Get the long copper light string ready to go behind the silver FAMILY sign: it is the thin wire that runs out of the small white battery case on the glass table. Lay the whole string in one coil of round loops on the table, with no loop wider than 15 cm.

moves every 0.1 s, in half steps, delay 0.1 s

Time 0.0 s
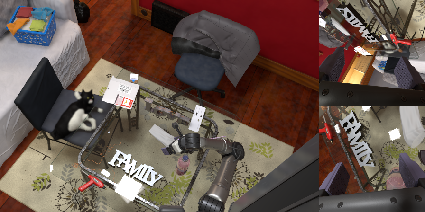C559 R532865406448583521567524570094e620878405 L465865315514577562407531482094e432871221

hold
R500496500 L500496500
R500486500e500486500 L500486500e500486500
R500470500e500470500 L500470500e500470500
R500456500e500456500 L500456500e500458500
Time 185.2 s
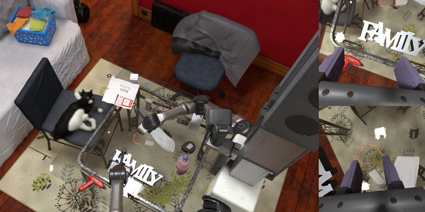C559 R493908451470594518564506576031e581874476 L469866379497582557592524470094e483794279

R499514497489532487500
R500512496488534486500
R499512495489534484500
R499512495489534484500
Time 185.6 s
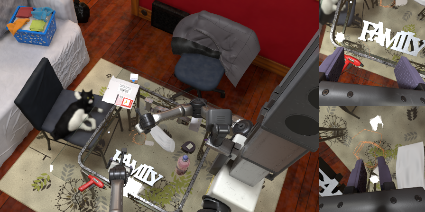C559 R493911450485598515582504558024e576876471 L469866379497582557592524470094e483794279

R498514496489534487500
R500520496486532489500
R501524494484532491500
R501526494486530492500
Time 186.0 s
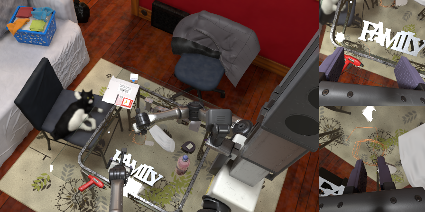C559 R493915449496600508593501536024e573878467 L469866379497582557592524470094e483794279

R499528495487526495500
R498522496490518497500
R501512498494512499500
R500504500
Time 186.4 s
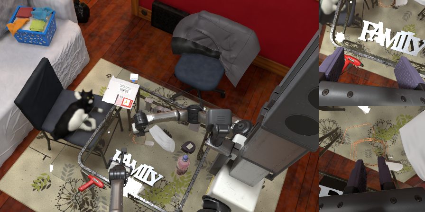C559 R492919448500600501597500522024e572880464 L469866379497582557592524469094e483794279

hold
hold
hold
R500506500
R500512500
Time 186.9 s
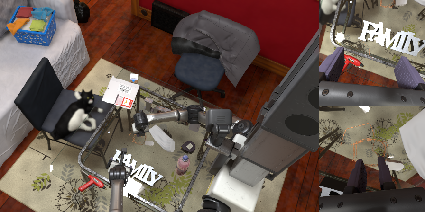C559 R492920448500600500598500522024e572881464 L469866379497582557592524470094e483794279

R500522500498500499500
R498532499
R499538497
R499536497
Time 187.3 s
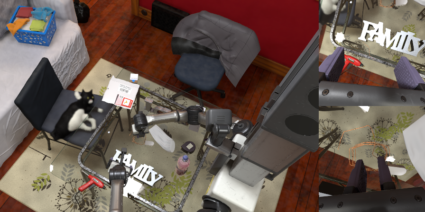C559 R492926448500600500598500522024e573882463 L469866379497582557592524470094e483794279

R500526500
R499514502
R499506502
hold
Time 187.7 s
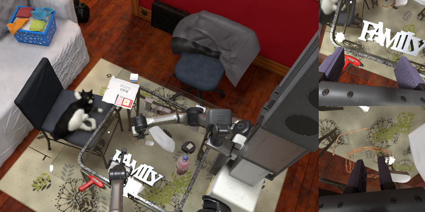C559 R492930448500600500598500522024e573883462 L469866379497582557592524470094e483794279

hold
hold
R500506500500488500500
R502512501500478500500
R502514501500484500500
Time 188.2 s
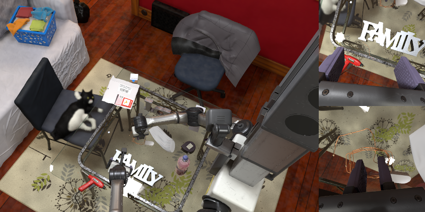C559 R492931448500600500596500527024e573883462 L469866379497582557592524470094e483794279

R500512500500494500500
R499510497
R499506497
R500504500
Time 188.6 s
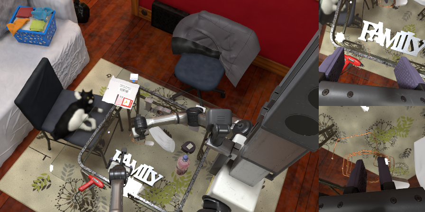C559 R492933448500600500595500532024e573883462 L469866379497582557592524470094e483794279

R502502501500500500476
R502502501
hold
R502502501
hold
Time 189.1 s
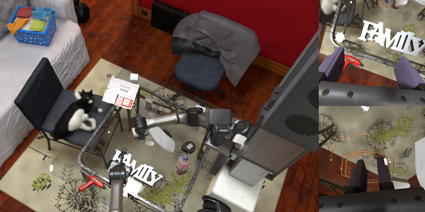C559 R492933448500600500595500532012e573883462 L469866379497582557592524470094e483794279

hold
hold
hold
hold
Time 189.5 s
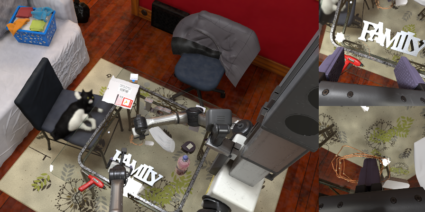C559 R492933448500600500595500532000e573883462 L469866379497582557592524470094e483794279

R506502501
R511502502
R514502504
R512502503
R508504502
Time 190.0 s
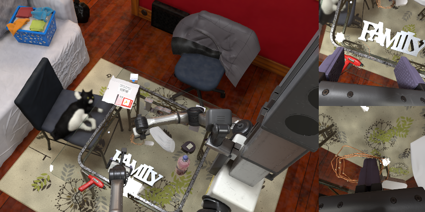C559 R494933449500600500595500532000e575884463 L469866379497582557592524469094e483794279

R504502500
hold
hold
R502502501
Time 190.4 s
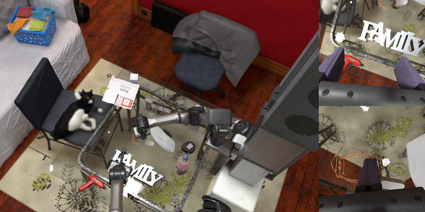C559 R495933449500600500595500532000e575884463 L469866379497582557592524470094e483794279

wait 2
R500504500502500501512
R500506500
R498506499
hold
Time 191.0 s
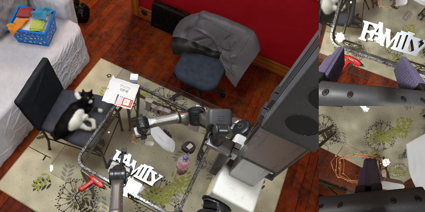C559 R495933449500600500595500532000e575884463 L469866379497582557592524470094e483794279

R497504498
R497502498
R498494499
R497486498
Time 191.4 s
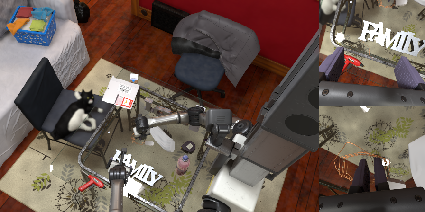C559 R494933449500600500595500532012e575884463 L469866379497582557592524469094e483794279

R495472497
R490460497500500500488
R483456493
R478458487
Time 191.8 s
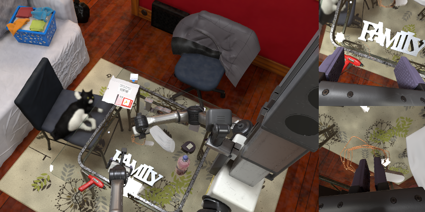C559 R492926448500600500595500532012e572881464 L469866379497582557592524470094e483794279

R484470488
R492484493
R500496500
hold
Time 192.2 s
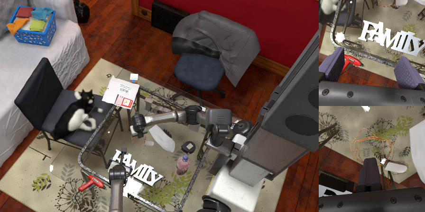C559 R490921446500600500595500532000e570880463 L469866379497582557592524469094e483794279

hold
R500500500
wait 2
R502506501
R502514501
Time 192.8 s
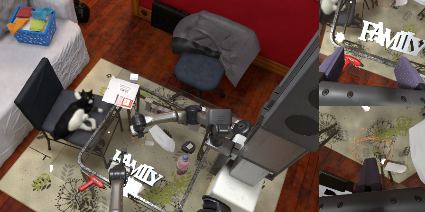C559 R490922446500600500595500532000e570880463 L469866379497582557592524470094e483794279

R504526500
R504534500
R503538502
R502534501
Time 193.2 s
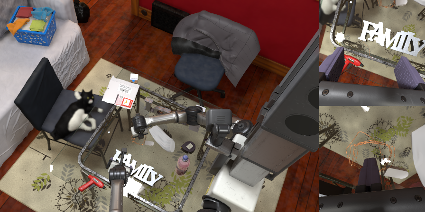C559 R491928447500600500595500532000e571882462 L469866379497582557592524470094e483794279

R500528500
R501522498
R501514498
R500508500
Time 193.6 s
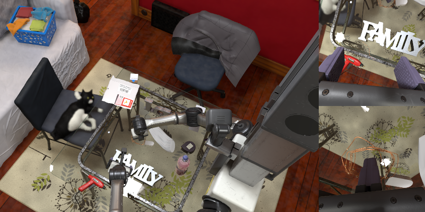C559 R491933446500600500595500532000e572883461 L469866379497582557592524470094e483794279

R499504502
hold
hold
R500500500
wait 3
R498502499500500500540
R497502501500502500540
R497502501500502500540
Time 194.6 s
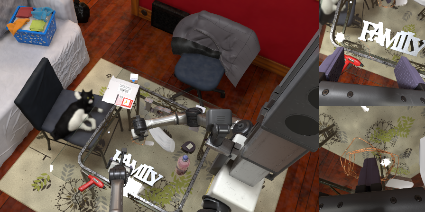C559 R491933447500600500595500532000e571883461 L469866379497582557592524469094e483794279

R497502501500502500540
R497502501499500502540
R497502498499500502535
R497502498
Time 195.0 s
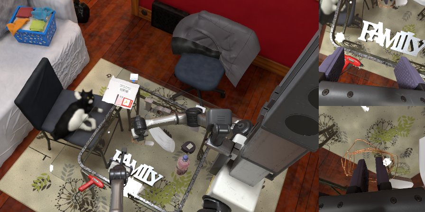C559 R491933447500600500595501531026e571883461 L469866379497582557592524470094e483794279

hold
hold
hold
hold
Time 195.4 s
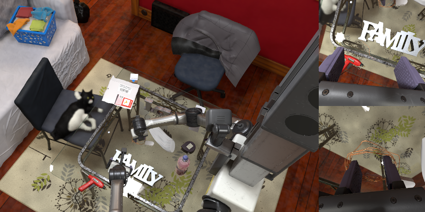C559 R490933446500600500595500531042e571883461 L469866379497582557592524470094e483794279

R504502500501500498490
R506502501501500498490
R506502501500498500490
hold
R502502501501500498490
